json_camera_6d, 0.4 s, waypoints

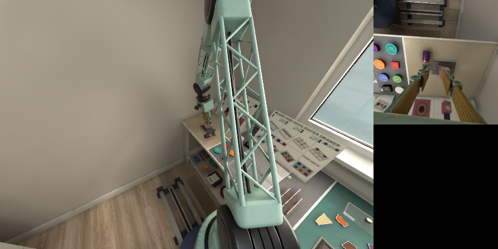R 174 -26 1090, 23 65 72, -43 -60 68, 45. Camera 824, 0 -76 -65
{"arm": {"position": [0.174, -0.026, 1.090], "rotation": [-0.872, 0.466, -0.149, -0.434, -0.595, 0.677], "gripper": 0.045}}

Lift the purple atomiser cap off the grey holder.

{"arm": {"position": [0.153, 0.044, 1.070], "rotation": [-0.755, 0.651, 0.074, -0.436, -0.583, 0.685], "gripper": 0.050}}
